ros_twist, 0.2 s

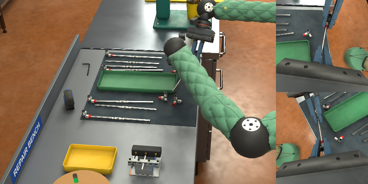R 856 428 978, -28 56 -78, 89 46 0, 12. L 816 509 970, 27 -54 -80, -89 -45 0, 7. Camera -308 1536 1990, 66 -46 -60, -60 -80 -5

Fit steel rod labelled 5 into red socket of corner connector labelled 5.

right_twist: {linear: {x: -0.001, y: 0.001, z: -0.002}, angular: {x: -0.02, y: -0.01, z: 0.00}}
right_gripper: {position: 0.030}
left_twist: {linear: {x: 0.005, y: -0.005, z: 0.000}, angular: {x: 0.00, y: 0.00, z: 0.00}}
left_gripper: {position: 0.000}
